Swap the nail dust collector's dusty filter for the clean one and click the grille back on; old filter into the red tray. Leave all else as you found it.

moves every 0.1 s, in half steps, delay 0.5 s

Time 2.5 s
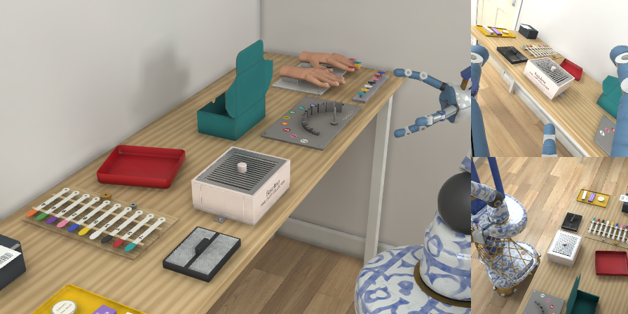C529 R592651567401507487488509599142t500418647i571541647m429541647e646594513

hold
B503501501
B510504505
B521508510
B530511515
B537514518
B541516520
B544517521
B544517521
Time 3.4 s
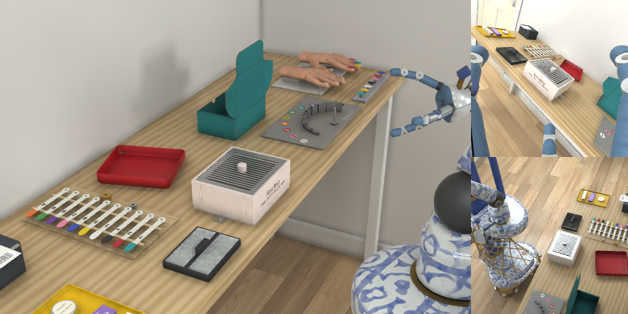C529 R586651568401507486487509599142t500418647i571541647m429541647e640594516

B541516520
B536513518
B528510514
B519507509
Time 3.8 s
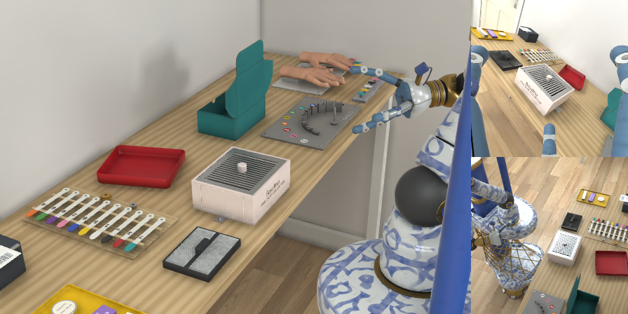C529 R566651574402507481481509598142t500418647i571541647m429541647e626594522

B509504504
hold
hold
hold
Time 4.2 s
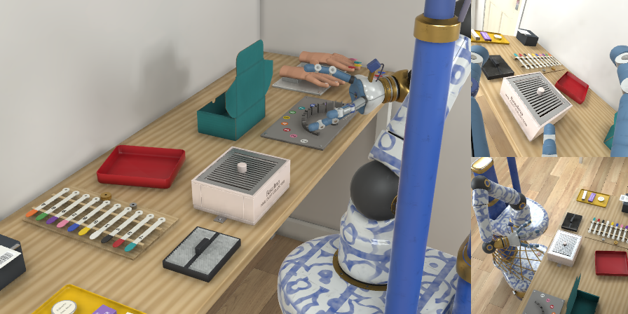C529 R543651578403507475476509597142t500418647i571541647m429541647e605594531

hold
R496502500t500504500i497498500m503498500
R490506499t500509500i492495500m508495500
Rt500512500i490494500m510494500
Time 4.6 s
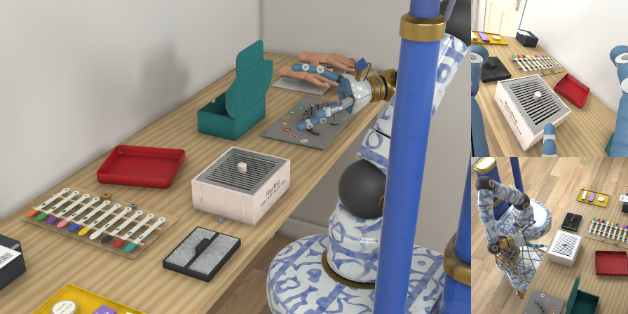C529 R539651579404507474475509596142t500418647i571541647m429541647e600594533

Rt500510500i491495500m509495500
Rt500508500i491495500m509495500
Rt500506500i491495500m509495500
Rt500505500i491495500m509495500
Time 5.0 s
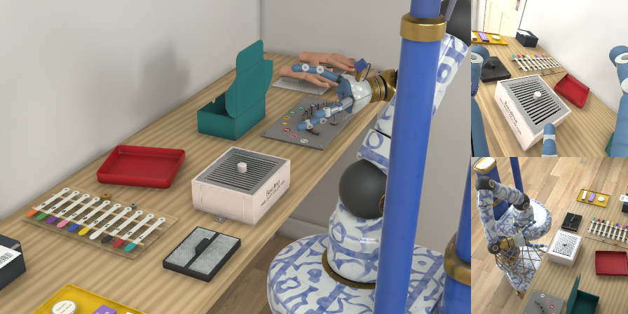C529 R538651579404507474475509596139t500422647i567539647m433539647e600594534

Rt500506500i491495500m509495500
Rt500507500i491495500m509495500
Rt500507500i490495500m510495500
R495502503t500508500i490495500m510495500
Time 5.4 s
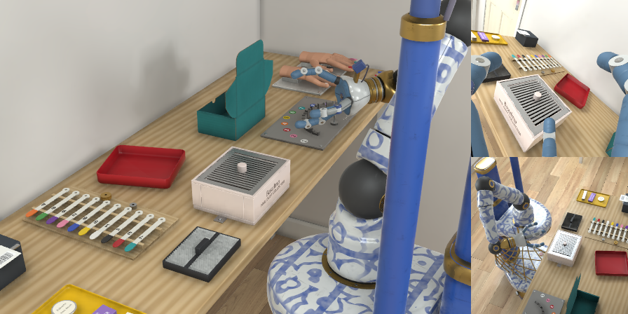C529 R537651579404507474475509596116t500433647i557533647m443533647e599594534

R485506506497504499500t500508500i490494500m510494500
R475512513496508498500t500508500i490494500m510494500e509508504
R462516518495510499500t500508500i490494500m510494500e517514506
R450518522492512498500t500509500i489493500m511493500e517516509
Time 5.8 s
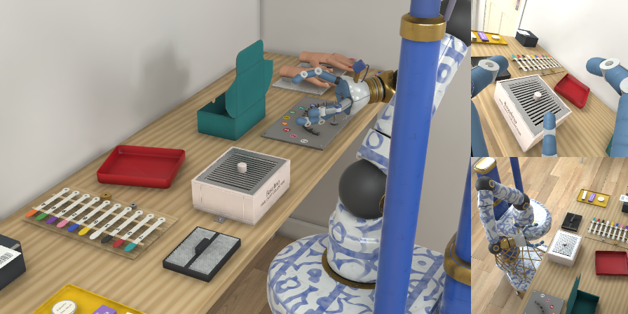C529 R538651579404507474475509596092t500442647i545526647m455526647e599594534

R438522525491516496500t500512500i489493500m511493500e518516510
R428524524488520495500t500512500i495497500m505497500e521520511
R421524524484522493500t500513499i495497499m505497499e523524512
R418522523480524493500t500507499e525526511
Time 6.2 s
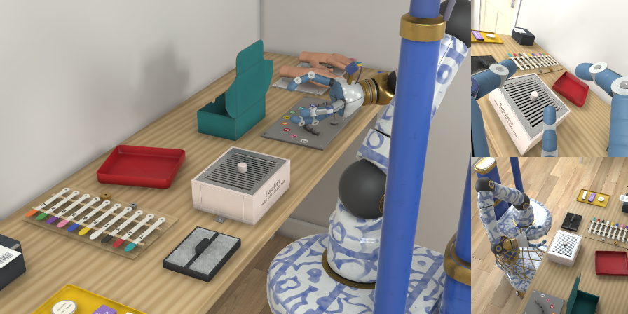C529 R532654582403507478479512597069t500451647i534520647m466520647e601596535

R419518516476528491500t500513496i482489492m519489492e528530509
R421516507474528487500t500502500i499500500m501500500e532532507
R426516497473528486500t500503501e533536508
R436514487470528485500t500509497i492496496m508496496e533540508
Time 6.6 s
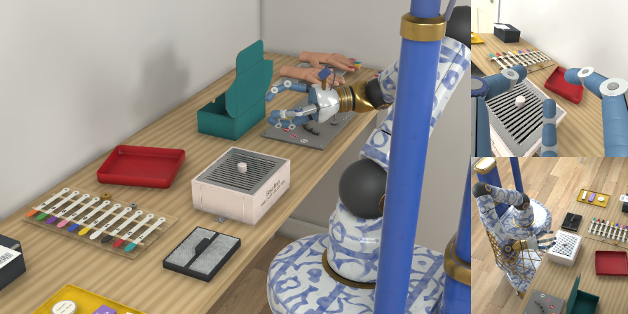C529 R516659588401509490492522597045t500465647i525514647m475514647e606601538

R450512478469528483500t500501501i504502502m496502502e534542506
R471514478468530482500i504502501m496502501e535548505
R495522487463534480500e538554505
R517532490456536477500e537558504
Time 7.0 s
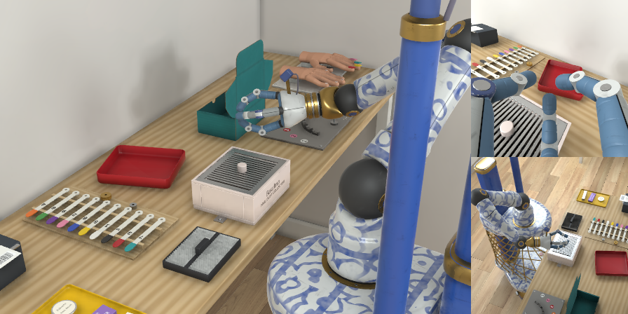C529 R501663590401515505511538592027t500473645i516509644m484509644e611606541

R524542486446536472500e522544510
R518540494435544469500e487510526
R506530499432550468500e460480538
R502516499439556471500e449468539
